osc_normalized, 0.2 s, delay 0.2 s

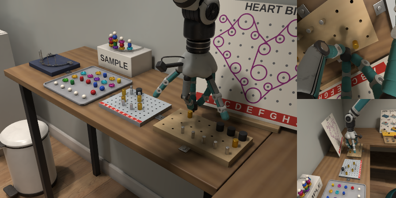R 674 -131 880, 0 0 -100, 99 12 0, 17, tips 0 -18 147, 103 -34 137, 9 12 147, -10 13 146, -105 -34 136. Base. Camera 53 -538 1280, 64 60 -47, 68 -73 -1

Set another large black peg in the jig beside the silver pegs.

[-0.062, 0.251, -0.001, 0.000, 0.000, 0.000, 0.97, 0.000, 0.000, 0.000, 0.000, 0.000, 0.000, 0.000, 0.000, 0.000, 0.000, 0.000, 0.000, 0.016, 0.005, 0.014, 0.000, 0.000, 0.000]
